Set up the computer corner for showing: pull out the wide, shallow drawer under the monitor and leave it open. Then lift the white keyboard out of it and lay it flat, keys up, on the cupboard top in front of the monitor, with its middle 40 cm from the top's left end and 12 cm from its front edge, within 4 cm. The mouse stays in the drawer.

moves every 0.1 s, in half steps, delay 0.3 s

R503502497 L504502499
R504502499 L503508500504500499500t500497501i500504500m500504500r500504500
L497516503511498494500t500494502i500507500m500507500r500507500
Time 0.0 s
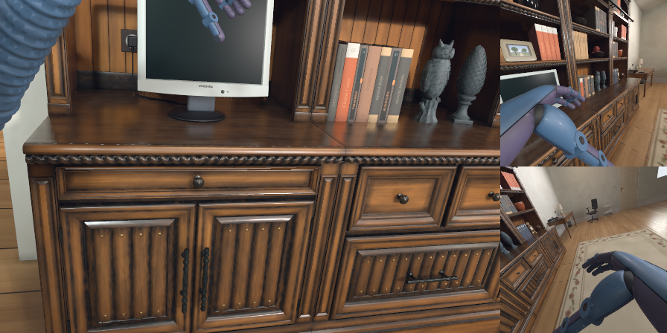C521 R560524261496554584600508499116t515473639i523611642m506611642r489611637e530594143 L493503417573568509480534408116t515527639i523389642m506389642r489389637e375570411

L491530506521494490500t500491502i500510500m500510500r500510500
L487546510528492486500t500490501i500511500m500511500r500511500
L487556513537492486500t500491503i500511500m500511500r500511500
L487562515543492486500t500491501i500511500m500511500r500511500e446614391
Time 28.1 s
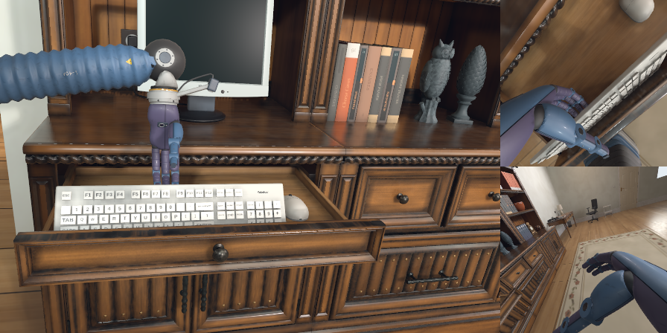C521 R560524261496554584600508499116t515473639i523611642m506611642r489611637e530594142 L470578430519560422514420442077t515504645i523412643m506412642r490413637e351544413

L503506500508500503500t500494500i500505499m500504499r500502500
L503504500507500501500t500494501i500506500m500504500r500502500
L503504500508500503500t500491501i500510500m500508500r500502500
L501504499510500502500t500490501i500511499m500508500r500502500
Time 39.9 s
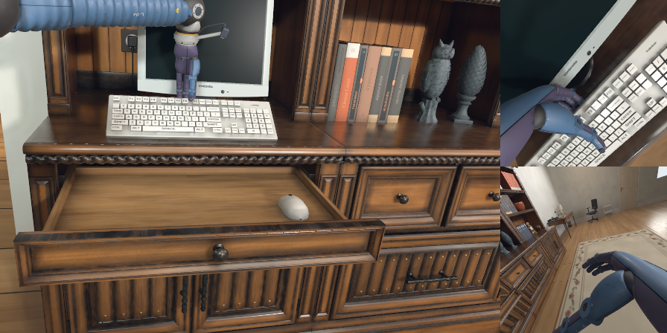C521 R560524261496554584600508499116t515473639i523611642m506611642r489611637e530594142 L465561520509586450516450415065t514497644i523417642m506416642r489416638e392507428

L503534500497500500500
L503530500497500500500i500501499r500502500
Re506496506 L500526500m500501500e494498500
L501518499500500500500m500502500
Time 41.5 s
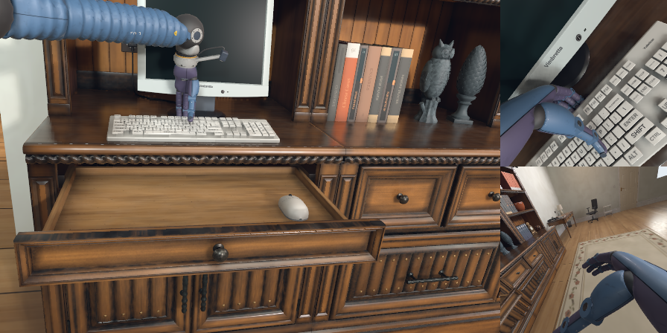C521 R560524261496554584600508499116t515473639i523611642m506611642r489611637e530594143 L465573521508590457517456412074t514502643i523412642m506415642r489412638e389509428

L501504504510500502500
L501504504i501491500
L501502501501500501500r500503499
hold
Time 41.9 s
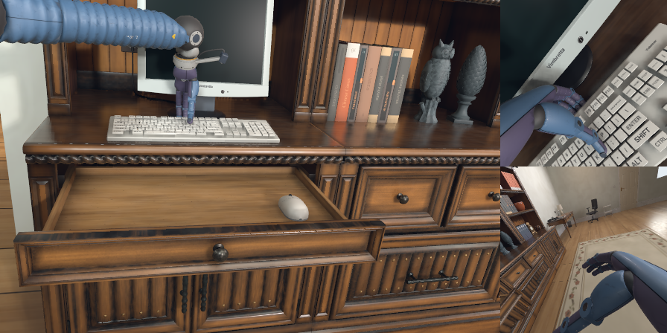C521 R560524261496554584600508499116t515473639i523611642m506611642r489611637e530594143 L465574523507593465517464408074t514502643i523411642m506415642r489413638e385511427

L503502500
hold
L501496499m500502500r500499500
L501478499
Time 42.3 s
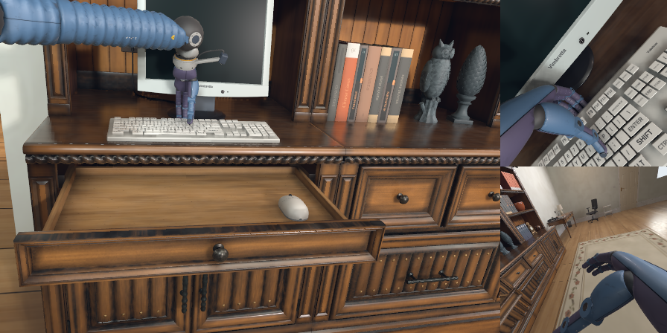C521 R560524261496554584600508499116t515473639i523611642m506611642r489611637e530594143 L465574523507594466517466408076t514502643i523409642m506414642r489416637e384511427

L504456490i500498501m500502500
L509438477i499506500
L512436463i499509500
L515440449i500509500m500499500
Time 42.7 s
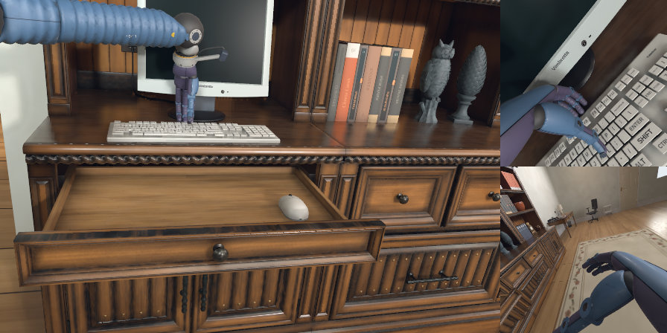C521 R560524261496554584600508499116t515473639i523611642m506611642r489611637e530594143 L464571523507594466517465408078t514502643i524402642m506415642r489415637e384511427

L516450439i500506500
L519456434i500504500
L519464428i500503500
L522470425
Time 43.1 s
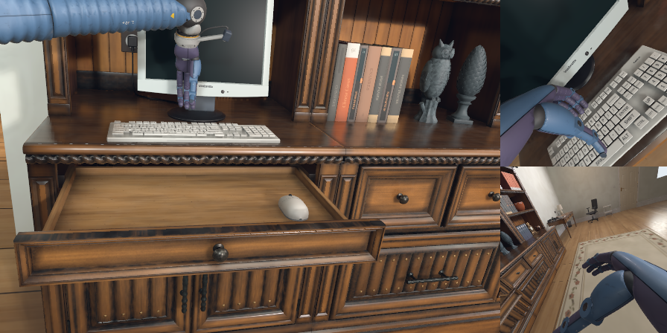C521 R560524261496554584600508499116t515473639i523611642m506611642r489611637e530594143 L467558514507594466517466408074t514502643i523412642m506415642r489415637e380513426

L521478424
L521480424
L519484431
L516488442
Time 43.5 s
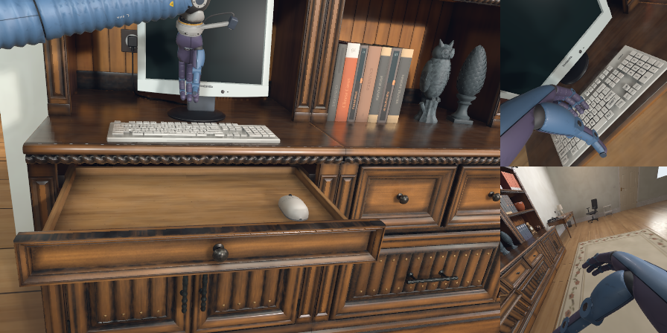C521 R560524261496554584600508499116t515473639i523611642m506611642r489611637e530594143 L471550497507594467517466408072t514502643i523415642m506415642r489415637e374520425

L513492459
hold
L504500496
hold
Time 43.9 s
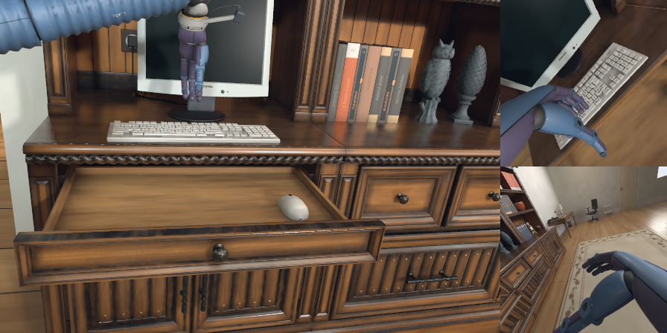C521 R560524261496554584600508499116t515473639i523611642m506611642r489611637e530594143 L474547485507594466517466408072t514502643i523415642m506415642r489415637e372522424

hold
hold
hold
hold
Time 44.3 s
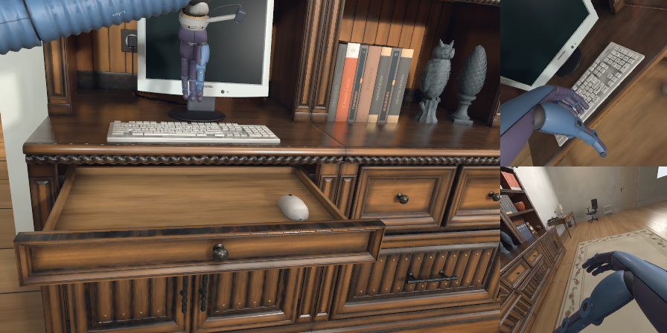C521 R560524261496554584600508499116t515473639i523611642m506611642r489611637e530594143 L474547484507594466517465408072t514502643i523415642m506415642r489415637e372522424

hold
hold
hold
hold
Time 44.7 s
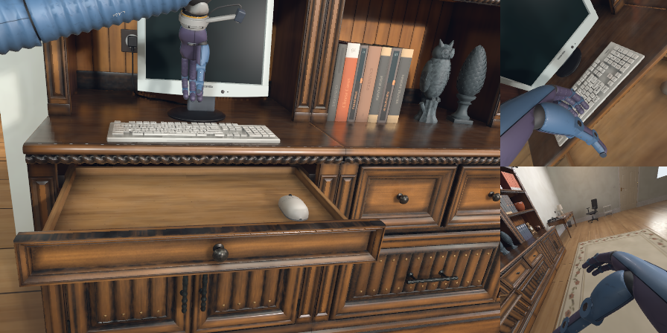C521 R560524261496554584600508499116t515473639i523611642m506611642r489611637e530594143 L474547484507594466517465408072t514502643i523415642m506415642r489415637e372522424

hold
hold
hold
hold
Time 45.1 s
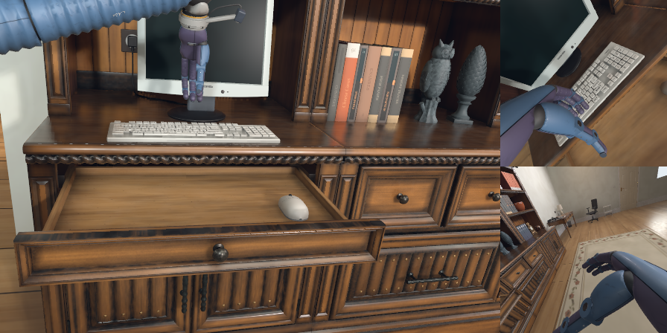C521 R560524261496554584600508499116t515473639i523611642m506611642r489611637e530594143 L474547484507594466517465408072t514502643i523415642m506415642r489415637e372522424

done
